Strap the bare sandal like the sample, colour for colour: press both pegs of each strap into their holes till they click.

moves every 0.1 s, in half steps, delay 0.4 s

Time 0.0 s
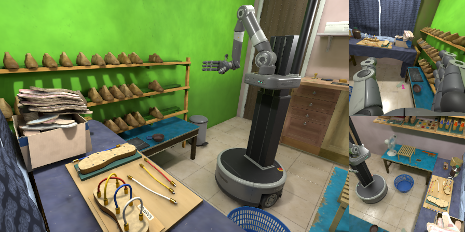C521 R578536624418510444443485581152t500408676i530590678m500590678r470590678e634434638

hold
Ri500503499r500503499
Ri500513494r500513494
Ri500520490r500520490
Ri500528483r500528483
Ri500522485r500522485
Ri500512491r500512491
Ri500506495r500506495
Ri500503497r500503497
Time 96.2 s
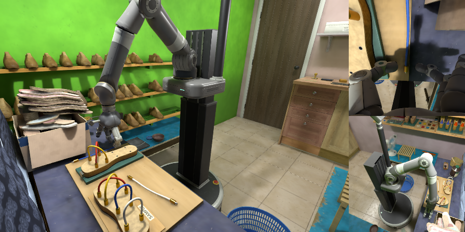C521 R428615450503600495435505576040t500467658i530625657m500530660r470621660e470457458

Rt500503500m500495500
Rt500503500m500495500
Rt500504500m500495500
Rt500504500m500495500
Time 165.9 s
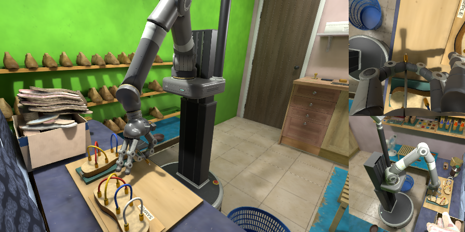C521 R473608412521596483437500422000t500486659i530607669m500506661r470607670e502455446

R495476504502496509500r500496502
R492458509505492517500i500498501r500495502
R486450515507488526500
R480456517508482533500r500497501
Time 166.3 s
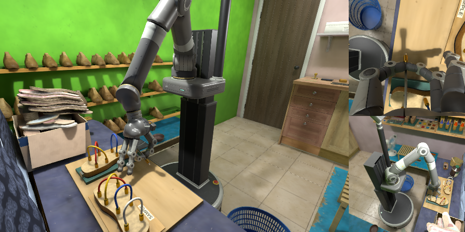C521 R473608412521596483437500422000t500486659i530598675m500506661r470601674e502455446

R479468521512480538500i500499500r500498501
R477480523513480539500
R477492520516480539500
R476498521516480539500e606538484
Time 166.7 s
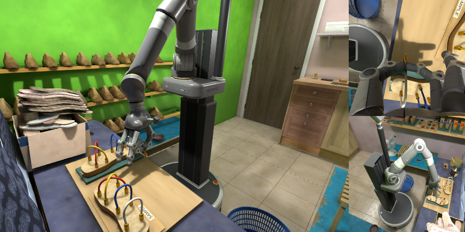C521 R470599414507599487444493418000t500486659i530595676m500506661r470596676e510449450

R476500521517480538500e612550482
R477502523519482539500e615566482
R477504523520482538500e617580485
R479504521522482537500e616594489
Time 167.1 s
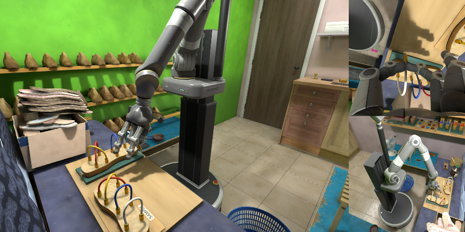C521 R464595419481598496460488409000t500486659i530594676m500506661r470595676e527448452

R479504518520484535500
R483508514517488528500
R488510511510492518500
R492510507505496509500
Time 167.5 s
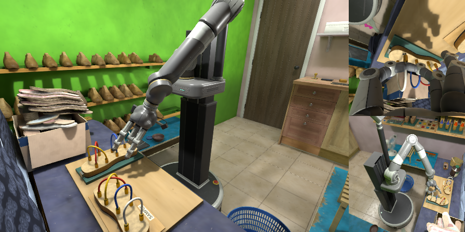C521 R459595424455589504476493403000t500486659i530594676m500506661r470594676e550460449

R498510504
hold
R500502500
hold
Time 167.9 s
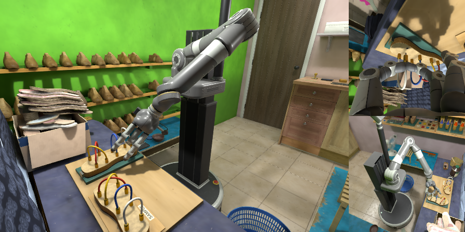C521 R455596427439579509485499401000t500486659i530594676m500506661r470594676e567477448

hold
hold
R500502500
R500506497
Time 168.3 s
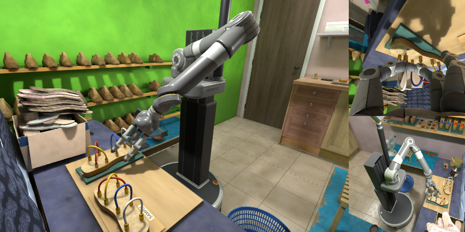C521 R455598427439579509485500401000t500486659i530594676m500506661r470594676e568479447

R500510494
R499512493
R499512496
R500512497
R500510500
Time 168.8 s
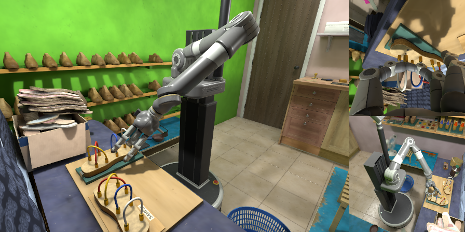C521 R455598427439579509485500401000t500486659i530594676m500506661r470594676e568480447

R500510500
R500510500
R498510501
hold
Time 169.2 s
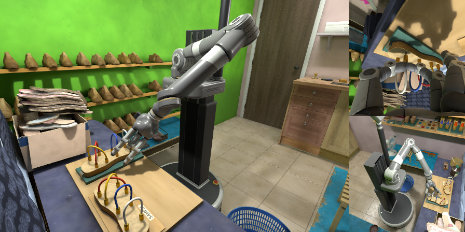C521 R455601426439579509485500401000t500486659i530594676m500506661r470594676e568482446

hold
hold
hold
hold
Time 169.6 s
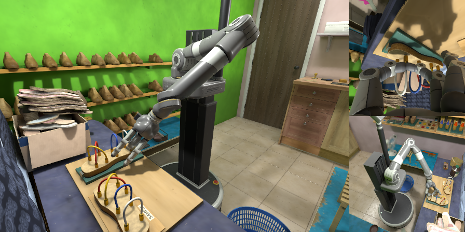C521 R455602426439579509485500401000t500486659i530594676m500506661r470594676e567483445

R498512501
R497518500
R496520501
R496524501
R497526503
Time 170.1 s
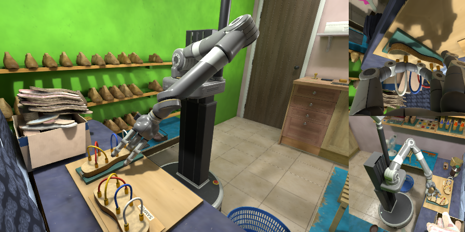C521 R455602426439579509485500401000t500486659i530594676m500506661r470594676e567483445

R497524500
R497526500t500515492m500477485
R497526500m500477486
R497518500
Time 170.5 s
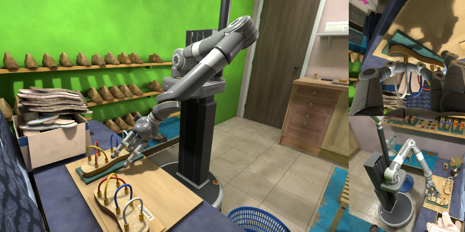C521 R455604426439578509485500401000t500486658i530594676m500507660r470594676e567484444

R497508500
R499500498
R500494500
R500496500m500477485
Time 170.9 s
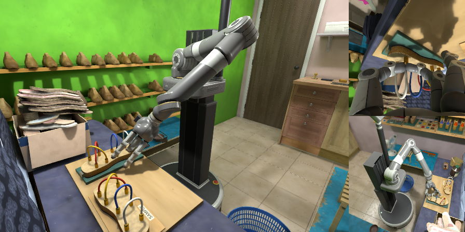C521 R455604426439579509485499401000t500486657i530594676m500507659r470594676e567484444

hold
hold
hold
hold
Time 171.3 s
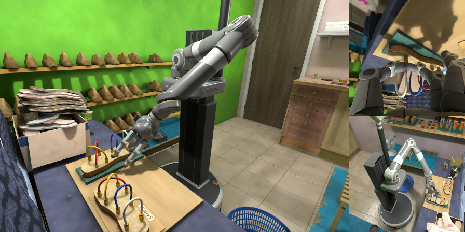C521 R455603426439579509485500401000t500486659i530594676m500506661r470594676e567483445

R500498500t500512492i500503499m500481486r500503498
Rt500498497i500514493m500499495r500515492
R500498500t500482500i500519489m500521500r500517490
R502496499t500477502i500521487m500529501r500522486
R507492499t500478502i500518487m500528502r500519487
R516486500t500488501i500512490m500515501
R521470497m500505500
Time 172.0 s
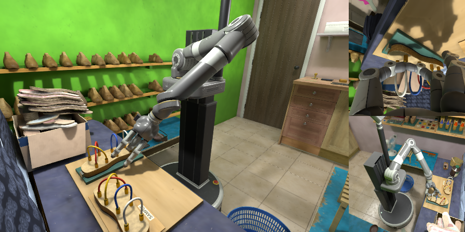C521 R455603426439579509485500401000t500486659i530599675m500507661r470599674e567483445

R523450496i500503497
R514424495e527462540
R502406493499500498500e513446542
R488400486495498494500e486428536
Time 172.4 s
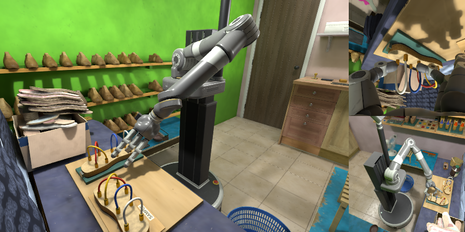C521 R457601426439579509485500401047t500464660i530622660m500535661r470622659e569482447

R476406479494498490500
R462434469488498484500
R454464460483496480500
R456484464486496483500
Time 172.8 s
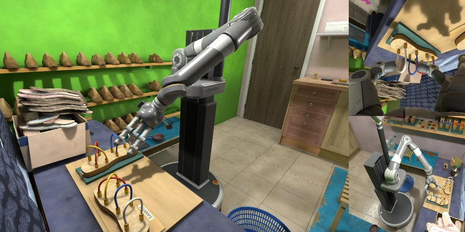C521 R460585424439579508485499401050t500462660i530624657m500536661r470624657e573473455

R470494475491498489500
R489498488493498495500
R499500496
R500500500
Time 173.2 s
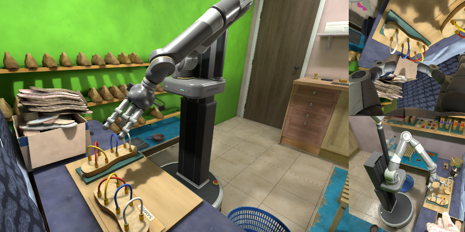C521 R453571418449586499487491401050t500462660i530625657m500536661r470624657e558454458

hold
hold
hold
hold
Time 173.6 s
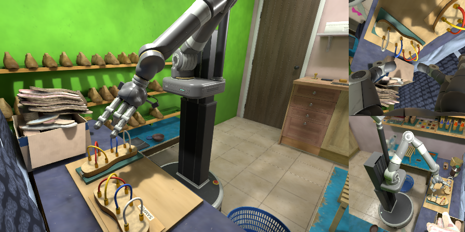C521 R449570414454588494488487402050t500462660i530625657m500536661r470624657e549448458

hold
hold
hold
hold
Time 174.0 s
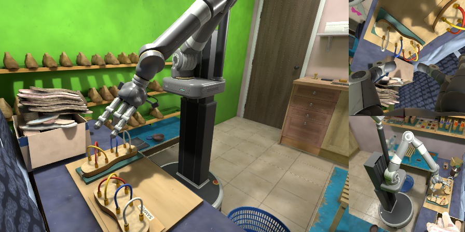C521 R449570414453588494488487402050t500462660i530625657m500536661r470624657e549448458

hold
hold
hold
hold
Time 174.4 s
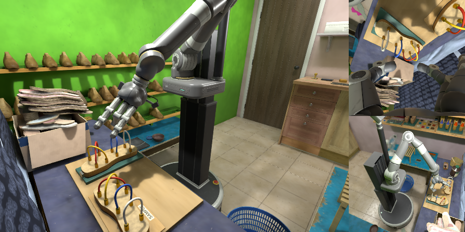C521 R449570414453588494488487402050t500462660i530625657m500536661r470624657e549448458

hold
hold
hold
hold
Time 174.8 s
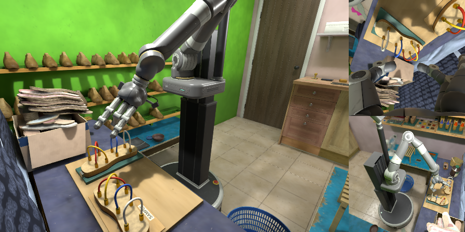C521 R449570414453588494488487402050t500462660i530625657m500536661r470624657e549448458

done
